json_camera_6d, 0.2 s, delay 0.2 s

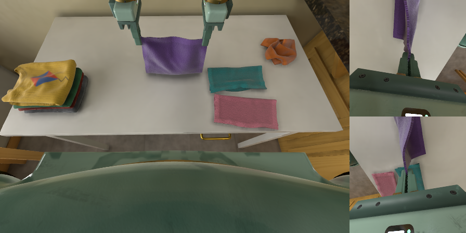R 103 -255 437, 0 36 93, 0 -93 36, 3. L -122 -256 435, 0 36 93, -1 93 -36, 4. Base. Head 0 69. Camera 1292, 0 -36 -93
{"right": {"position": [0.103, -0.255, 0.437], "rotation": [-1.000, -0.003, 0.003, 0.004, -0.933, 0.361], "gripper": 0.003}, "left": {"position": [-0.122, -0.256, 0.435], "rotation": [1.000, 0.010, -0.001, -0.010, 0.932, -0.362], "gripper": 0.004}, "base": [0.000, 0.000, 0.000], "head": [0.002, 1.200]}

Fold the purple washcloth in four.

{"right": {"position": [0.103, -0.180, 0.467], "rotation": [-1.000, -0.002, 0.002, 0.003, -0.931, 0.366], "gripper": 0.000}, "left": {"position": [-0.122, -0.182, 0.465], "rotation": [1.000, 0.010, -0.001, -0.009, 0.932, -0.363], "gripper": 0.005}, "base": [0.000, 0.000, 0.000], "head": [0.001, 1.200]}
